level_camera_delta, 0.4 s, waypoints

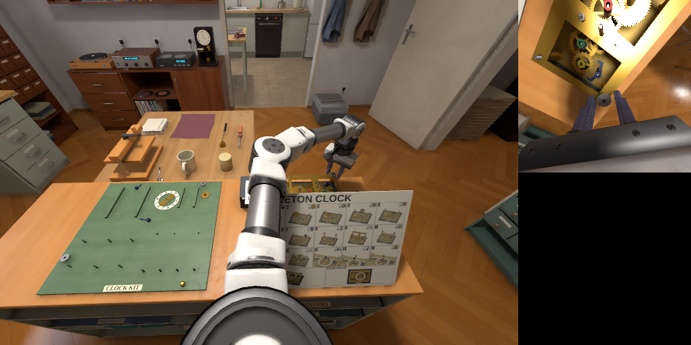R 307 583 571, 0 100 1, -76 -1 65, 34. Base. Camera 662, 0 71 70, 100 0 0

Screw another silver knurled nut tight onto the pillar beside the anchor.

R500499500500470500497 B500500500
